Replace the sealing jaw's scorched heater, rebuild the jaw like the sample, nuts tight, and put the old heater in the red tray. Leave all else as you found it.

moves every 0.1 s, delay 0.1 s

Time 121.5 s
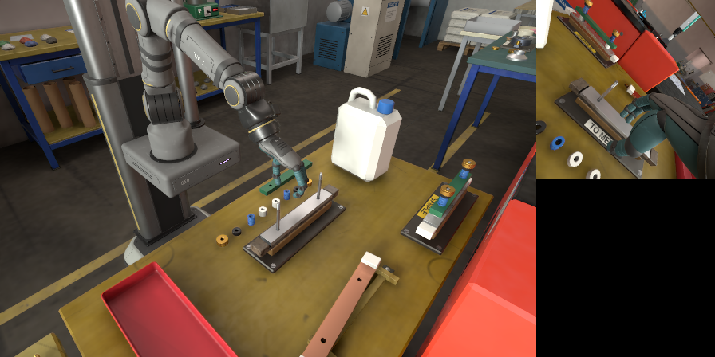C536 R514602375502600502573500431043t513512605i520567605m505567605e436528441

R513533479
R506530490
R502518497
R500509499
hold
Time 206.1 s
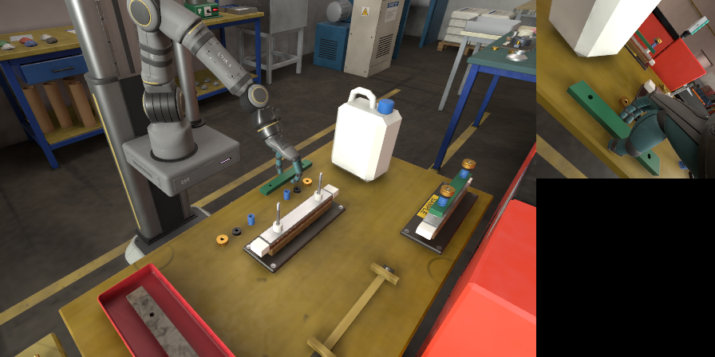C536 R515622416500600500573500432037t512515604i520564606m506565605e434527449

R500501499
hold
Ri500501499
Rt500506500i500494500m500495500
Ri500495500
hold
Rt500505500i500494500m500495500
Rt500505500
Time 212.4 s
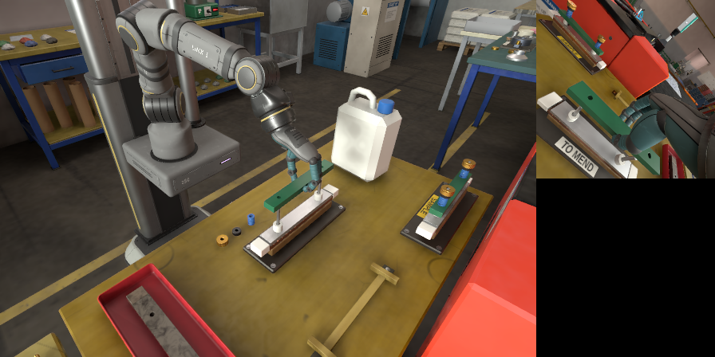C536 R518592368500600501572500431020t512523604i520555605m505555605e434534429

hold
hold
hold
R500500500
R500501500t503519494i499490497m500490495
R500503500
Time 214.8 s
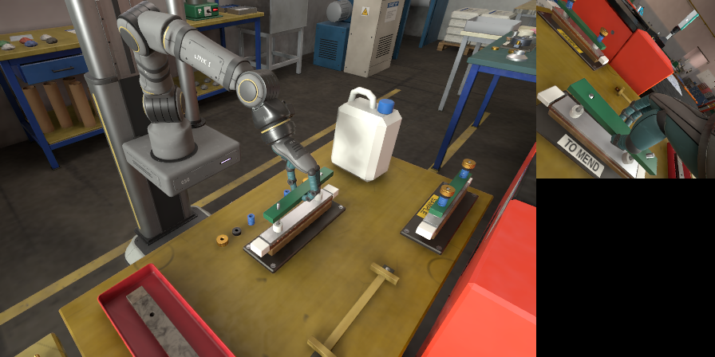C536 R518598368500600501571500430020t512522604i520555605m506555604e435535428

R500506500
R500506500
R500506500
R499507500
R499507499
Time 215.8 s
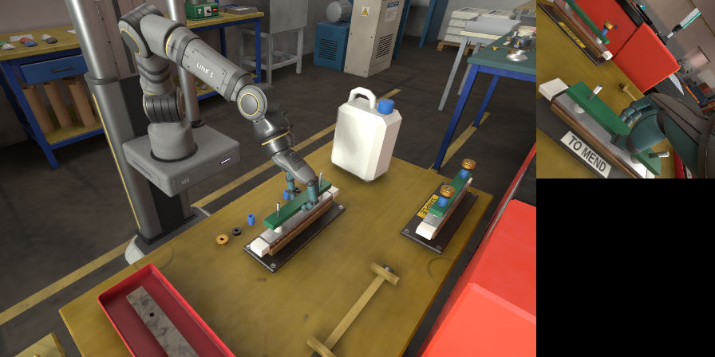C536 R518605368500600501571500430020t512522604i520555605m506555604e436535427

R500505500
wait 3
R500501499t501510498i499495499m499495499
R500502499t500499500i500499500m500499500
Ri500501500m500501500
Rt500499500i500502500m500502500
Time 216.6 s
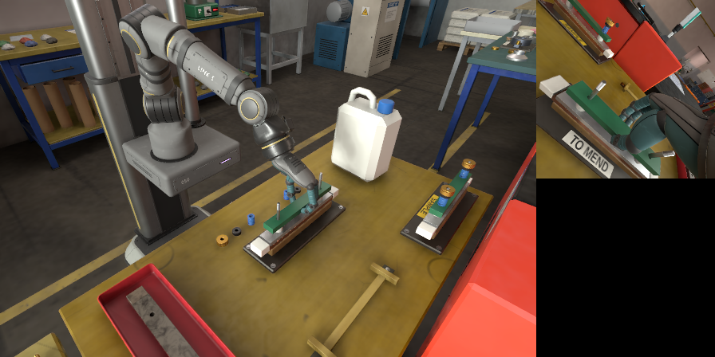C536 R518606368500600501571500430021t512521604i520555605m505555605e436536427

R499501500t500499500i500503500m500503500
Rt500498500i500503500m500503500
R500498500t500495500i500506500m500506500
R500496500t500496500m500504500
R500488500
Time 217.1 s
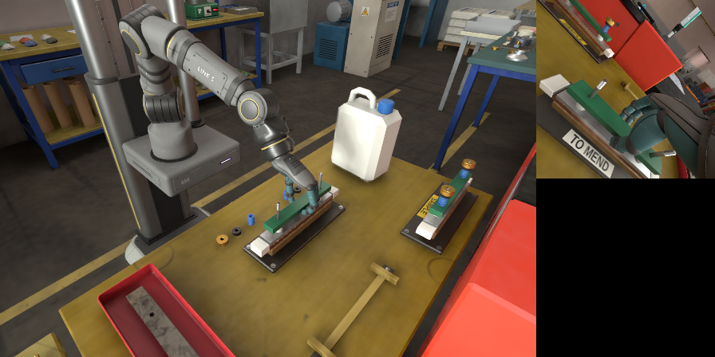C536 R518607368500600501571500430028t512518604i520559605m505559605e436536427

R500481500
R499476503m500501500
R498477509
R495485525
R492496541500499500500
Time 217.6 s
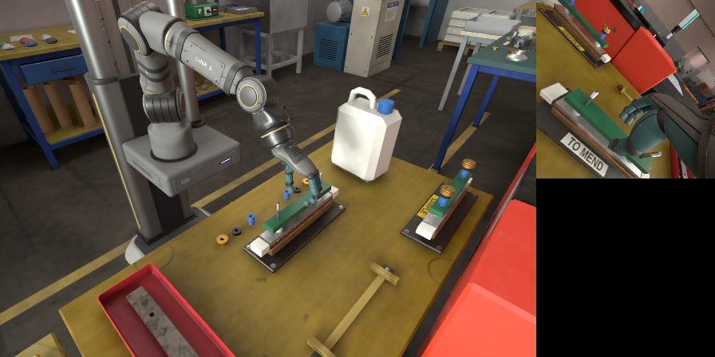C536 R518600369500600501571500430034t512516604i520563605m505563605e435534429

R489509553
R488519556499499501500
R489528549
R492532538500499501500
R495530523
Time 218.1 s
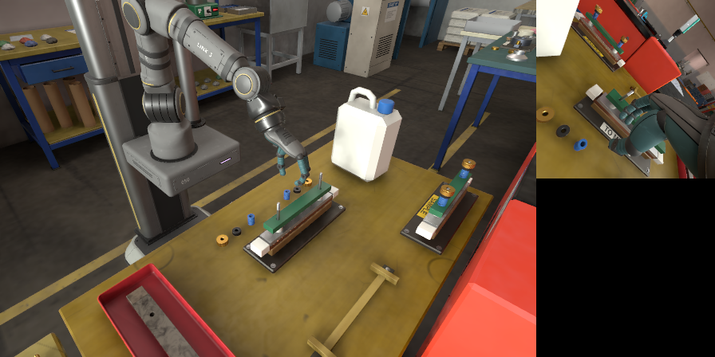C536 R514603389500600499572499430035t512516604i520563605m505563605e433527445

R498523510
R499514503
hold
hold
hold
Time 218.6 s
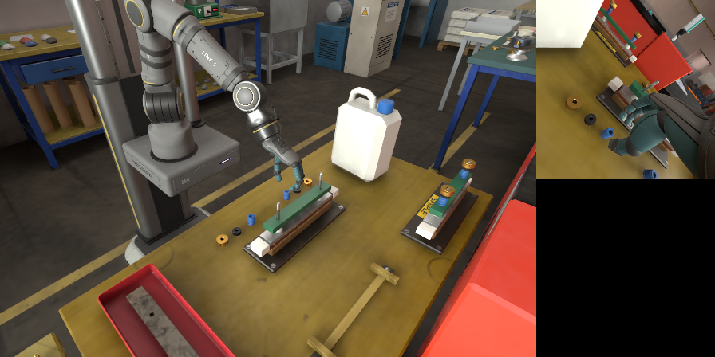C536 R513612395500600500572500431035t512516604i520563605m505563605e434527447

hold
R500509498t501501500i500499500m500499500
R501518498t501506500i499497500m500498500
R501523499t500502500i500497500
R500522499t500504500
R500515500t501510498i500494499m500495499
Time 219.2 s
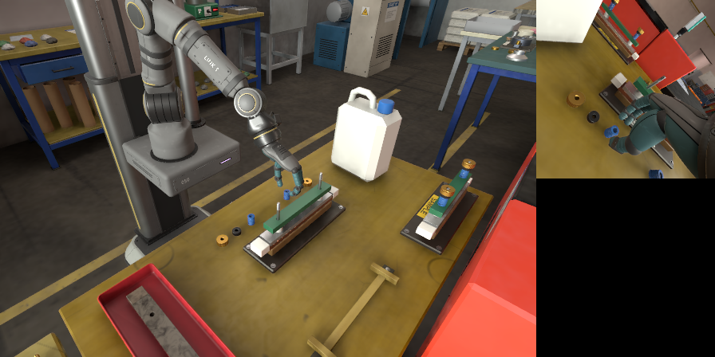C536 R513617394500600500572500431029t513519604i520561605m505561605e435528444

Rt500501500i500498500m500500501
Rt500498500i500501500m500499500
Ri500502500m500501501
hold
hold
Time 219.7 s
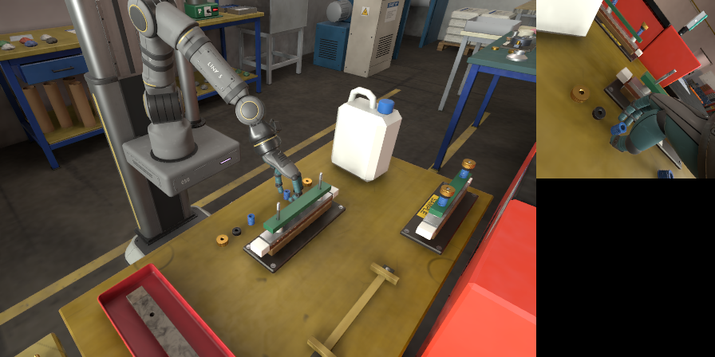C536 R513621394500600500572500431026t513520604i520559605m505560605e437529442

Rt500504500i500496500m500495500
hold
Rt500504500i500496500m500495500
Rt500504500i500496500m500495500
Ri500496500m500495500
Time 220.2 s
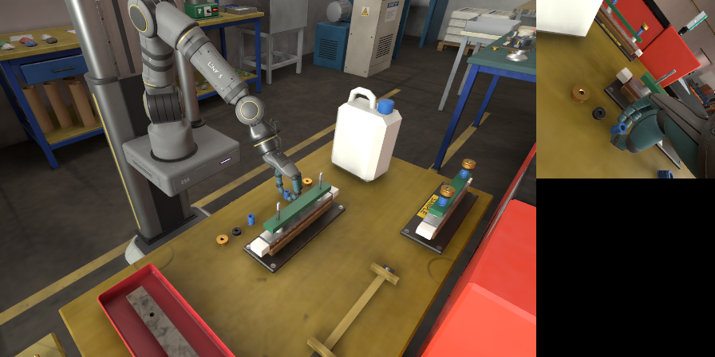C536 R513621394500600500572500431019t513523604i520555605m505555605e437529442

Rt500503500i500496500m500495500
Rt500503500i500495500m500494500
Rt500504500i500496500m500495500
Rt500499500i500495500m500494500
Rt500503499i500499499m500498499
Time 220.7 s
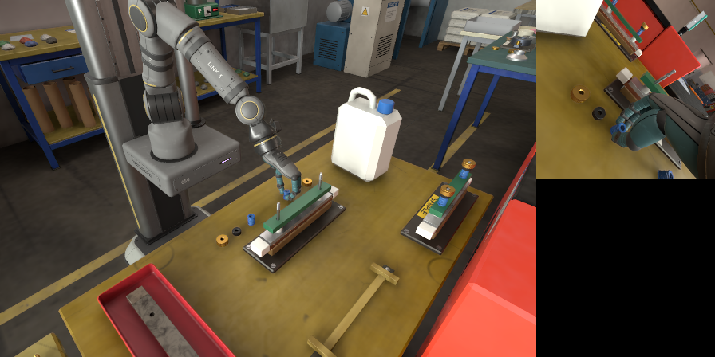C536 R513621394500600500572500431010t513526605i520550606m505548606e437529442

Rt501510497i499497498m500497497
Rt502517494i498495497m499495496
R500494499t501517495i498494498
R500485499t501515495i499492498m499493497
R502471496
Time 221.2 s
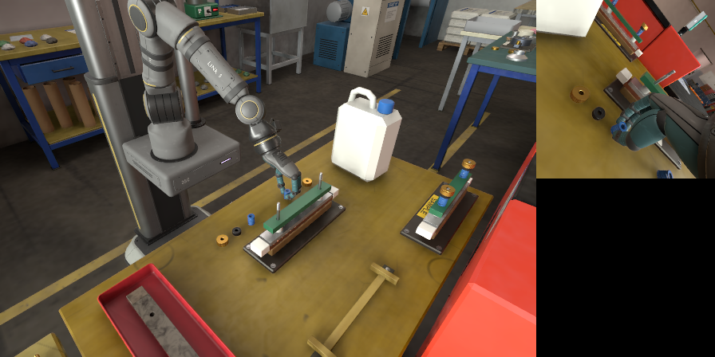C536 R513620394500600500572500431007t513529604i520550605m505547605e436529442

R507456493t501513496i498491497
R514447488e491498502
R520443483
R525446478
R530450474
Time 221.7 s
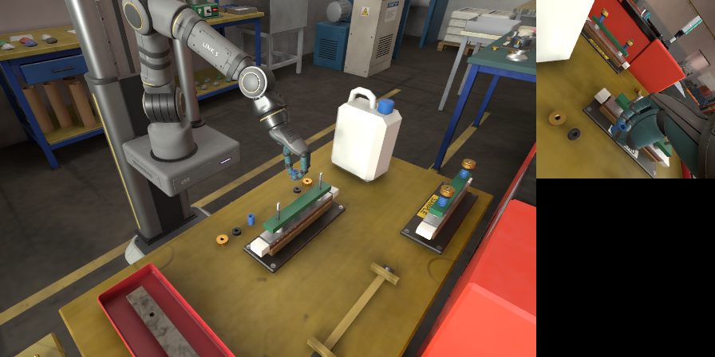C536 R518601390500600500572500431007t513528604i519550605m505546605e433528444

R530460474
R527473476
R520488482
R511501489t500514495m500495498
R505507495
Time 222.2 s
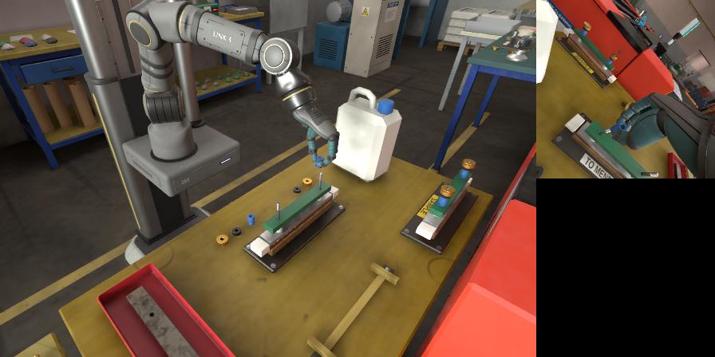C536 R529588381499600500572501431007t513528604i519550605m505546605e438533433

hold
hold
hold
hold
R500500500500500499500
R499501500500500498500
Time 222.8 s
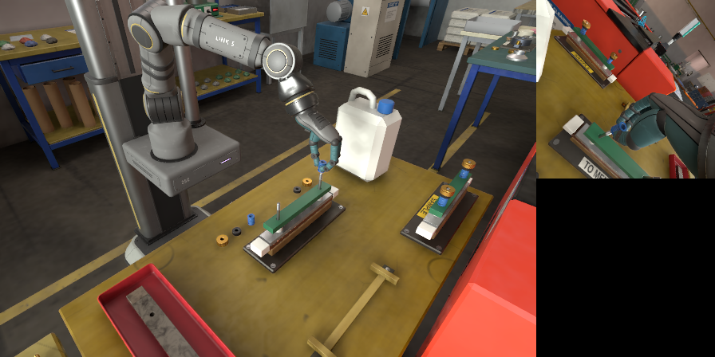C536 R530590380500600500572500431007t513528604i519550605m505547605e439534431

R499503501499500498500
R499504501499500498500
R500505500
R500505499
R500505499
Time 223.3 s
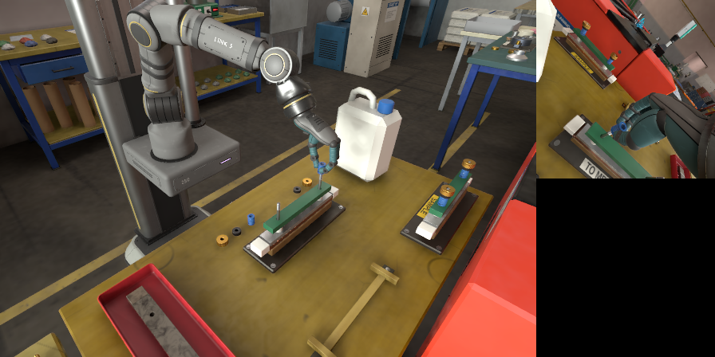C536 R530591380502600499572498431007t513528604i519550605m505547605e439533432

R500506500
R500506500
hold
hold
hold
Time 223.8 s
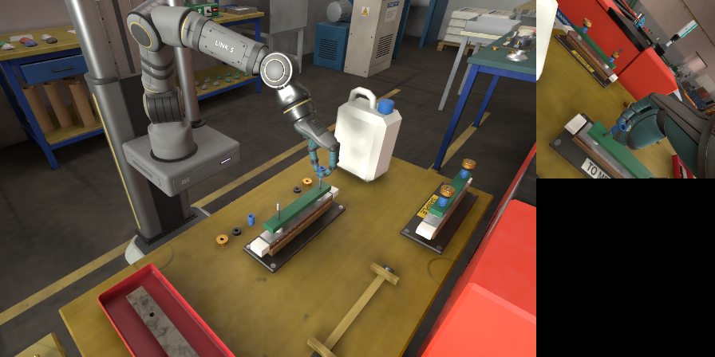C536 R530593380502600499572498431007t513528604i519550605m505547605e439533432

hold
R499507500t500513495
R499515500
R500521500
R500522499
R500517499
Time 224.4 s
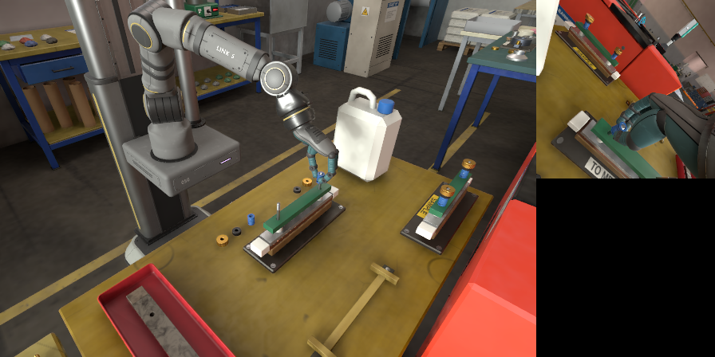C536 R530598381502600499572498431007t512529604i519550605m505547605e439534432

R500511500
R500505500
hold
R499501499
hold
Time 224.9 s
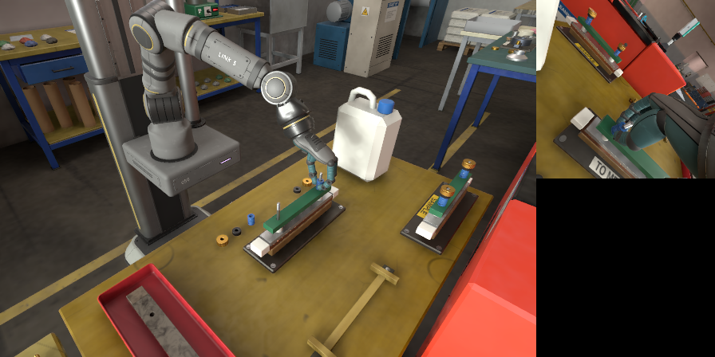C536 R530602381502600499572498431007t512528604i519550605m505547605e440534431

hold
R500502500t500507498i500495498m500497498
Rt501500500i500499500m500499500
Rt500499500i500501500m500501500
Rt500499500i499502500m500502500
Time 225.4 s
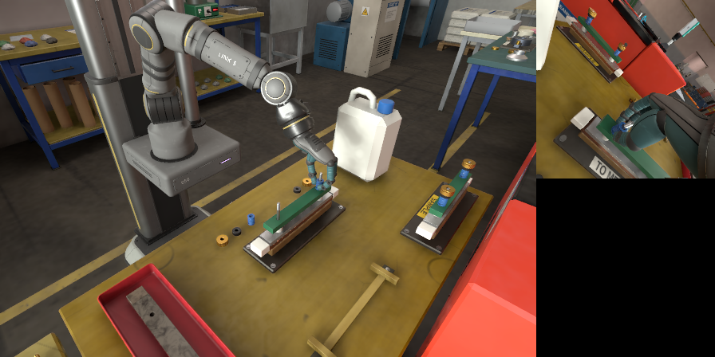C536 R530602381502600499572498431009t512527604i520550605m505547605e440534431

R499501499t500498500i499503500m500503500
R499500499t500498500i500503500m500503500
R500498499t500492500i500509500m500512500
R500496500t500493500i501507500m500510500
R500488500t501496500m501508500
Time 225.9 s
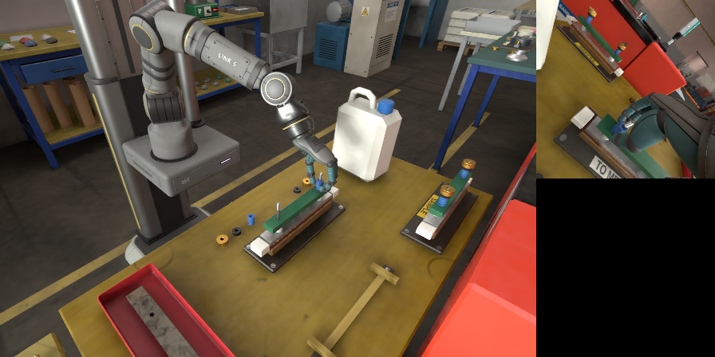C536 R530602380502600499572498431021t512522604i519557605m505555605e440534431

R500479499
R500469499
R498465500e493497502
R490471498t500500501e490496504
R480481495
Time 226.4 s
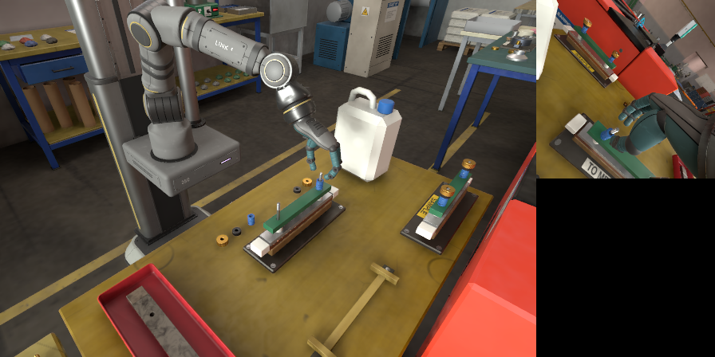C536 R529592380502600499572498431027t513520604i520560605m506560605e439533432

R465496492
R452507489501500501500
R443517488
R441523487
R443529488
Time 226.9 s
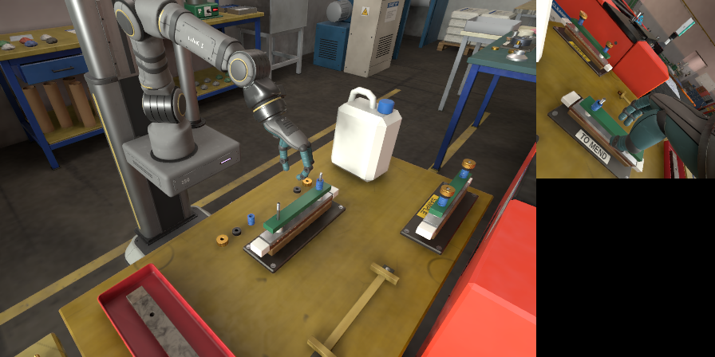C536 R512592377502600500572498431027t513520605i520560605m506560605e431529438

R446533488500500501500
R455538490
R466540492500500502500
R480534495
R491526498
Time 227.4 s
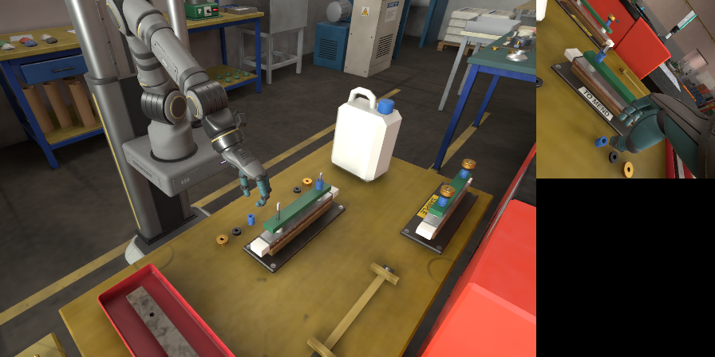C536 R493607373500600499573499431027t513520605i520560605m506560605e425528442

R497514499
R500507500
hold
hold
hold
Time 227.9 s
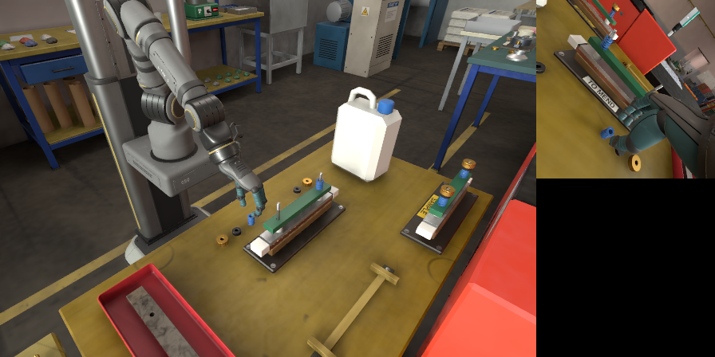C536 R492612372500600500573500431027t513520605i520560605m506560605e424529440

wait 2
R501509499
R501518498
R501523498
R501522499
R500515500
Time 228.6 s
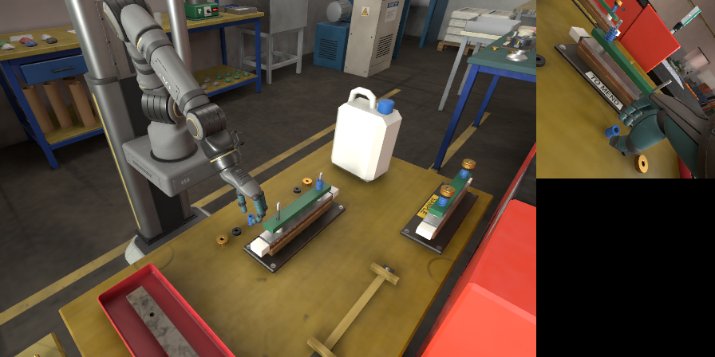C536 R492618372500600500572500431027t513520605i520560605m506560605e425530437

hold
R500502500
hold
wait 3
Rt500506500i500495500m500495500
hold
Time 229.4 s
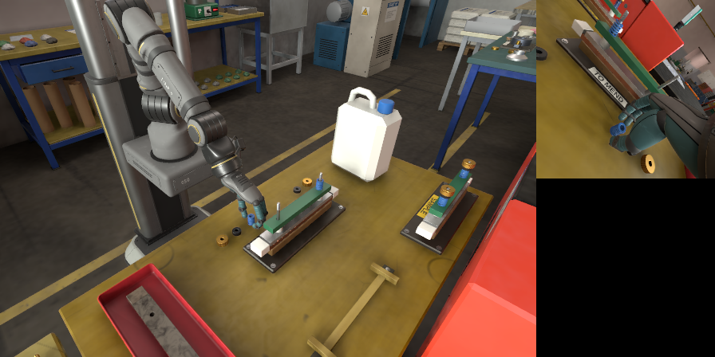C536 R492620372500600500572500431027t513520605i520560605m506560605e426530435

Rt500506500i500495500m500495500
Rt500506500i500494500m500495500
Rt500506500i500495500m500495500
Rt500506500i500494500m500495500
Rt500501500i500499500m500495500
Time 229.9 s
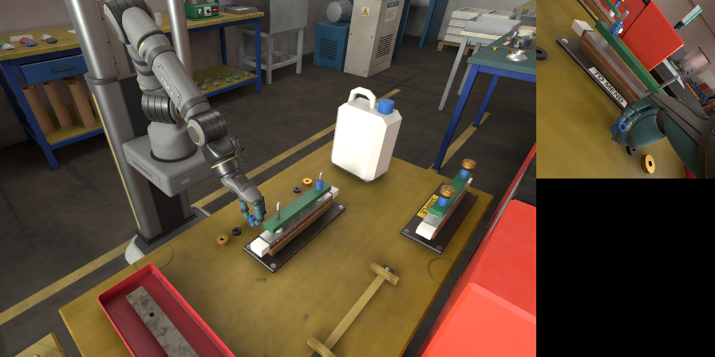C536 R492620372500600500572500431012t513528605i520552606m506552605e426530435

Rt500500499m500495500
Rt501505499i499497499m500499500
Rt501512496i499494498m500498498
Rt501517495i499492498m499496497
hold
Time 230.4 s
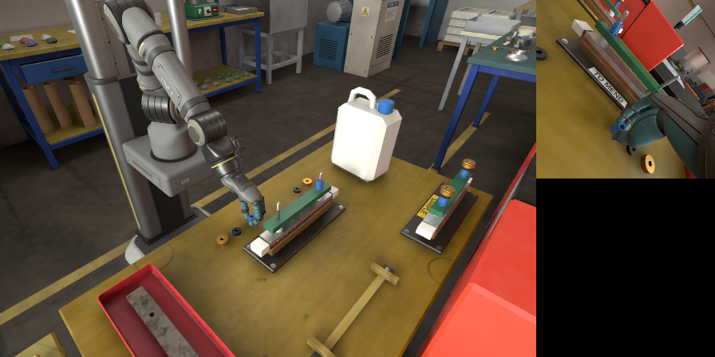C536 R492620372500600500572500431009t512529605i520552606m506549606e426530435

R500495499i498491498
R500486499t503513496i498490497m500495498
R502471497i497489496
R506456493i498488496
R512446486t504513495e496498505
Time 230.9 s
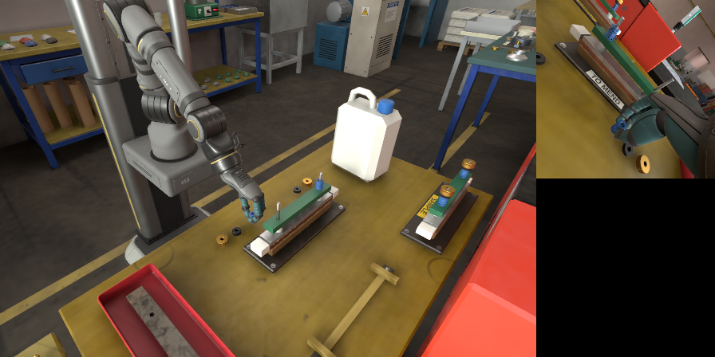C536 R492617372500600500572500431006t511531605i521552606m505548605e425530437

R518443480t504514495i498489496
R523446474t504515495
R526451470i497489496
R526461470
R523473473t504517494i497488496m500495498
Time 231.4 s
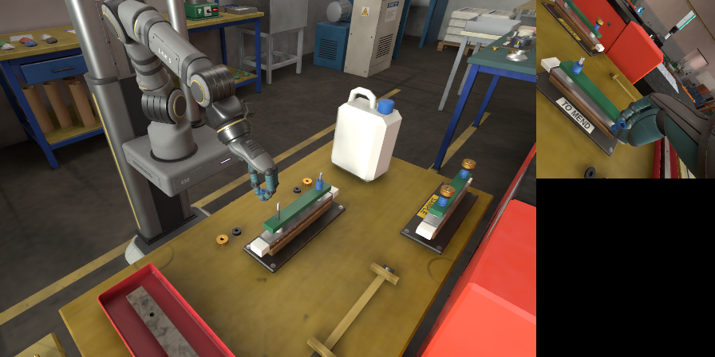C536 R500594364500600500573500431005t511531605i521552606m505547605e425531434

R517488480
R510501488
R504507495500500499500i497487495
hold
hold
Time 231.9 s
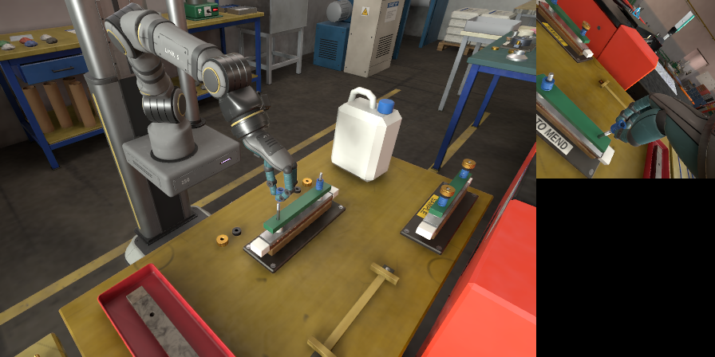C536 R506589356500600500573500431005t511532605i521552606m505548605e429535426

hold
R500500499
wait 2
R500500500500500499500
R499500500499500498500t505516494i496486495
R498500500498500496500
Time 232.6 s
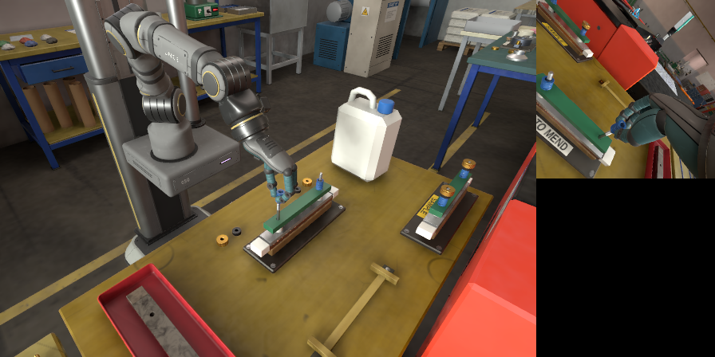C536 R506590356501600500573500431005t511532605i521551606m505547605e429535426

R497501500498500494500
R498500500498500494500
R498501500499500495500
hold
R500500500
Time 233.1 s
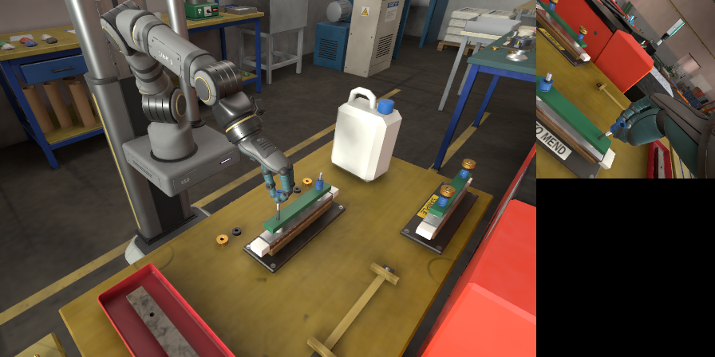C536 R506590356508600498572493431005t513531605i520552606m505547604e426534428

hold
hold
R500501500
R500502500
R500503500500500499500
R500504500m500497499
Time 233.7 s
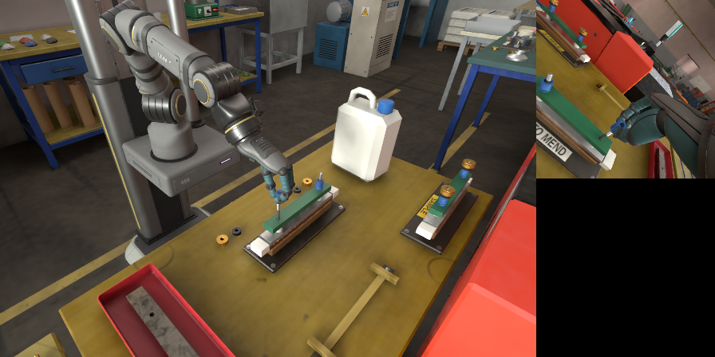C536 R506590356509600497572492431005t513531605i520552606m505547604e426534428

R499505500
R500505499
R500506499
R500506499
R500504500
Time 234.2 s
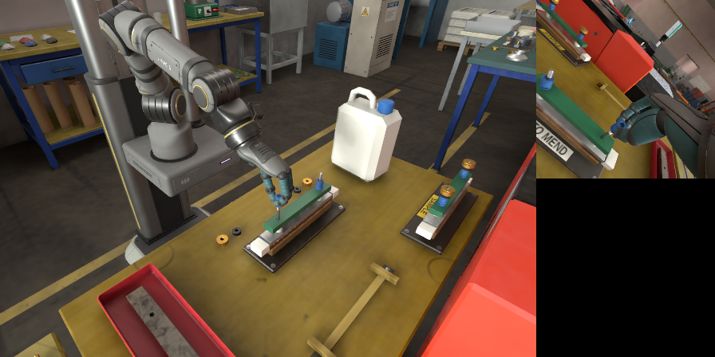C536 R506592356510600497572491431005t513531605i520552606m505547605e426534427

hold
hold
hold
R500508500t502517493
R500515500
R500522500
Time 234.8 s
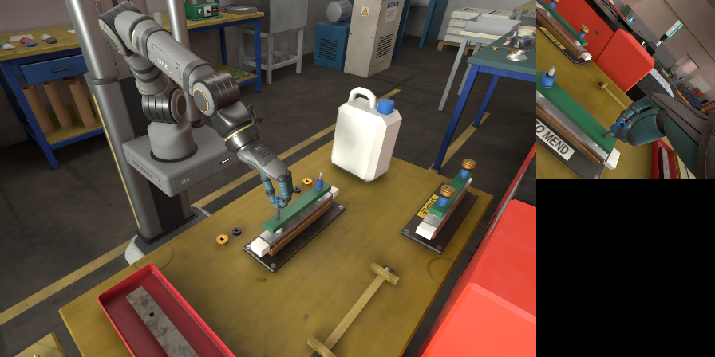C536 R506595356510600497572491431005t512531605i520552606m505547605e426534427

R500522500
R501521499
R501512499t504516494
hold
hold
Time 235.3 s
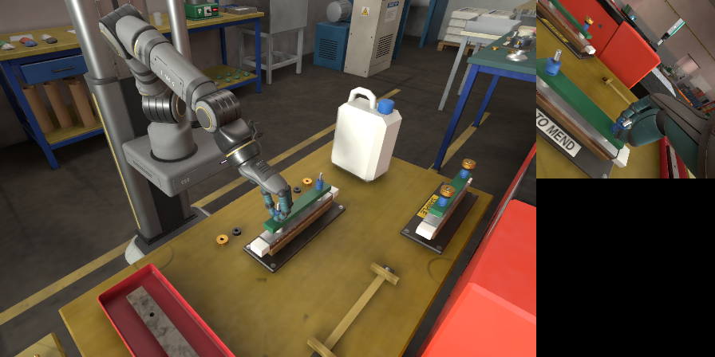C536 R506602356510600497572491431005t511532604i520552606m505547605e426536425

hold
R500502499t503512496i498489496m500498499
Rt501504499i499496499m500499500
Rt500499500i500501500m500501500
Rt500499500i500502500m500502500
Rt500499500i500502500m500503500
R500500500t500498500i500502500m500503500
R500498500t501494499i500505499m500506500
R500495500t501488499i500509499m500511500
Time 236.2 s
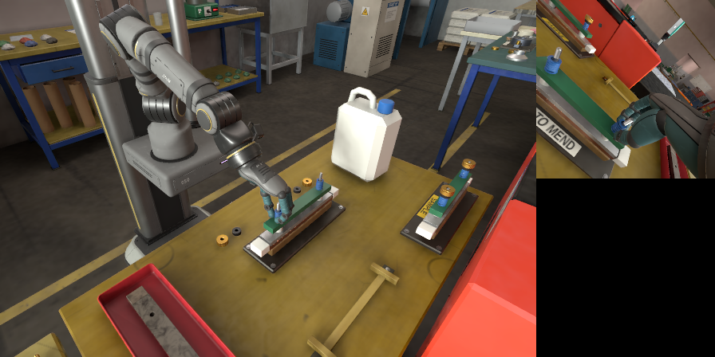C536 R506602356510600497572491431010t511529605i520554606m505549605e426536425

R500484500t502489500i500507500m500511501
R500471500i500504500
R499463500
R496464501500500501500t500499500
R482480506501500502500
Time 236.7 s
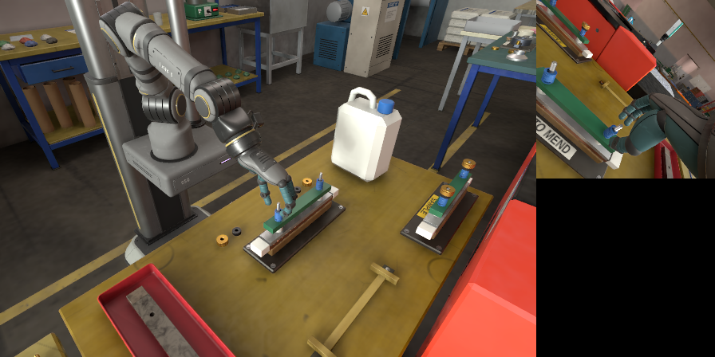C536 R506595356510599497572491431031t513517605i520562606m505561605e426534427

R468499513501500503500e484489521
R456520518501500504500
R452535520502500505500
R458547517502500506500
R467551513502500506500
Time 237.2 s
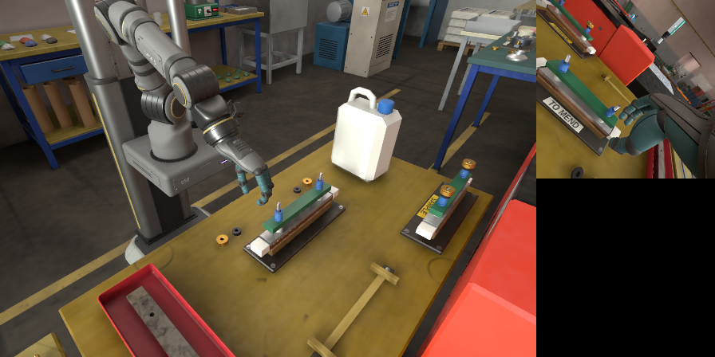C536 R493595361505600498572495431032t513517604i520562606m505561606e420530436

R481544508
R491532504
R497518502
hold
hold
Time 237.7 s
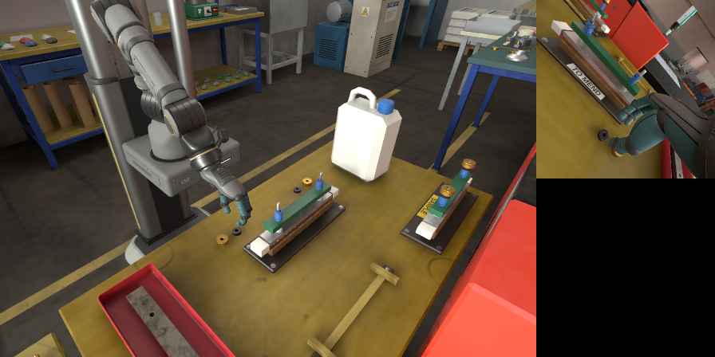C536 R484612365500600500573500431032t513517604i520562606m505561606e419530435

hold
hold
R501506499
R501513499
R501521500
R501524500
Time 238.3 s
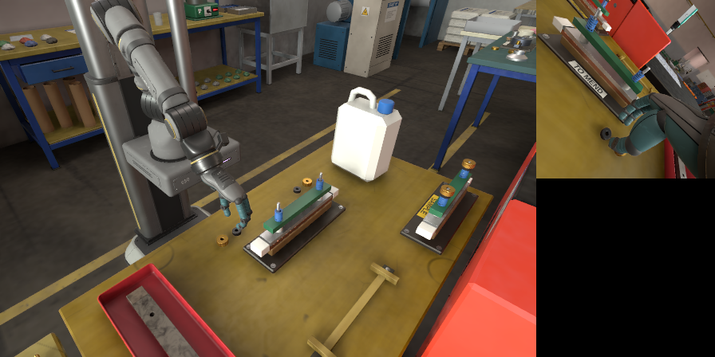C536 R484614365500600500573500431032t513517604i520562606m505561606e419531434

R500522500
R500517500
R500510500
hold
hold
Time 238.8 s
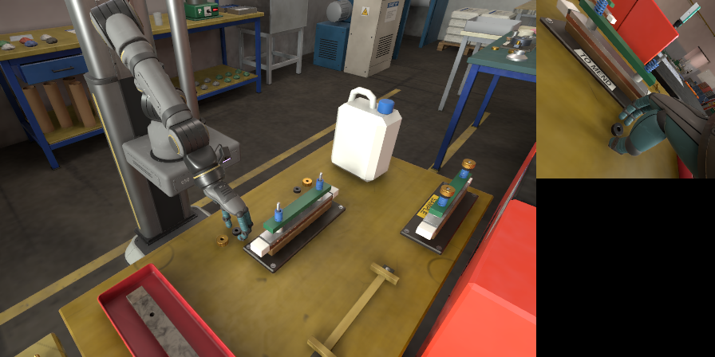C536 R484622365500600500573500431032t513517604i520562606m505561606e420533430

hold
Rt500503500i500496500m500497500
Rt500505500i500494500m500495500
hold
Rt500505500i500494500m500495500
Rt500505500i500494500m500495500
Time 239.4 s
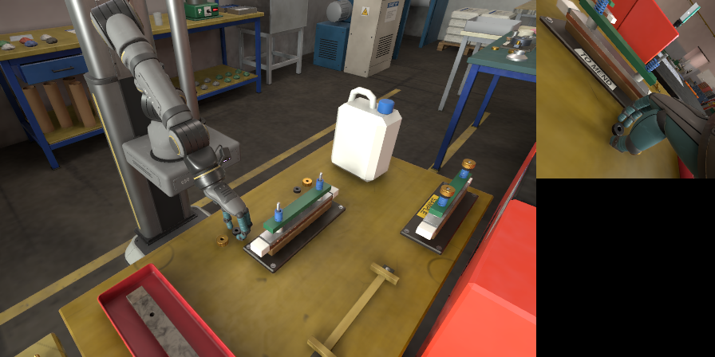C536 R484622365500600500573500431024t513520604i520557606m505557605e420533430

Ri500494500m500495500
Rt500504500i500493500m500495500
Rt500505500i500493500m500494500
Rt500500499i499498499m500494500
Rt501504499i499495498m500498499
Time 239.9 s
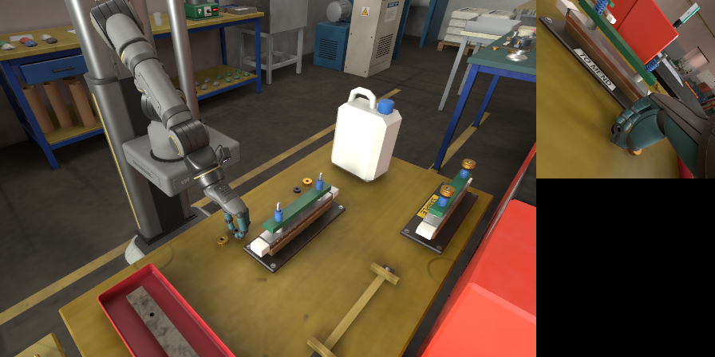C536 R484622365501600500572499431014t512524605i521551607m505550606e420533430

Rt501511496i498493497m500497497
Rt502518494i498491497m500495496
R500499500t502519494
R500491500m499494497
R501479499i498491497m499493497
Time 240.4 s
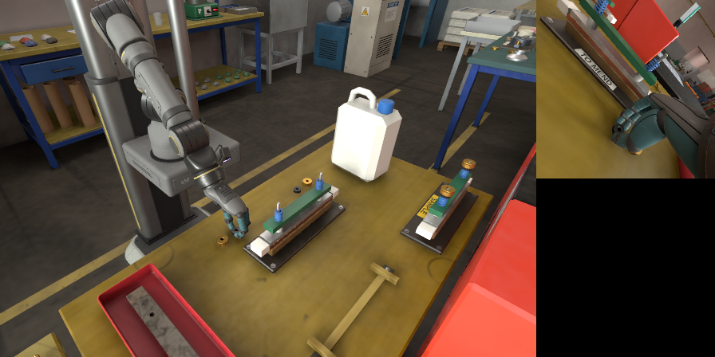C536 R484622365500600500573500431012t512525604i520550606m506550605e420533430

R505461497t502516495i498490497
R511448495
R521443491
R530444488
R539449484
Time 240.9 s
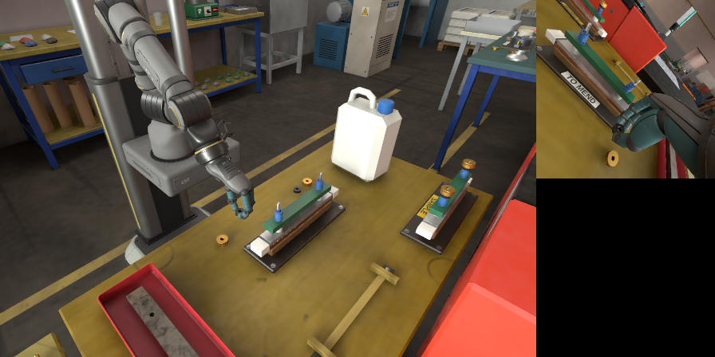C536 R489604363500600500572500431012t512526604i520550606m505550605e421530436

R542455482
R540467483
R534481486
R523496491e511511482
R512506495500500500500
